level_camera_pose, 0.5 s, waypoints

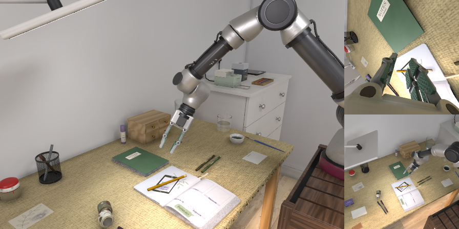R -12 446 909, -46 85 -26, 89 43 -15, 32. Camera 563, 0 33 94, 100 -1 0
R497611477454585474589543485032

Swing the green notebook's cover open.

R498616501451584479570553548032
